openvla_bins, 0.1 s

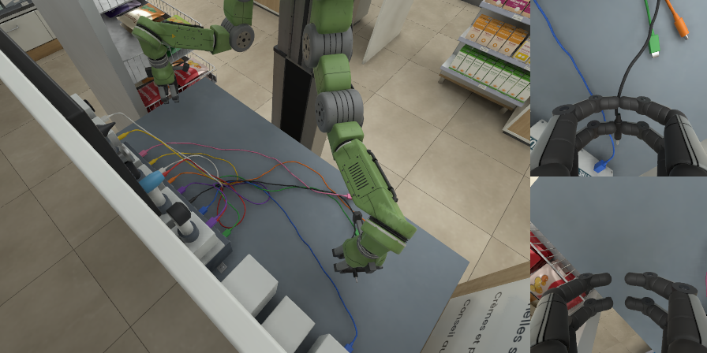R -345 -295 1054, -1 52 86, 21 84 -50, 15, tips 19 -16 130, 18 16 130, -18 16 131, -18 -16 131. L 226 227 741, 0 52 86, 100 -5 4, 0, tips 19 6 130, 18 -6 130, -18 -10 129, -18 10 129. Base. Camera 821, 1 -52 -85

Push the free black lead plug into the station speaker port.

128 128 128 128 128 128 31 128 128 128 128 128 128 128 128 128 128 128 128 109 125 129 128 134 141 0 128 128 128 128 128 128 128 128 128 128 128 128 128 128 128
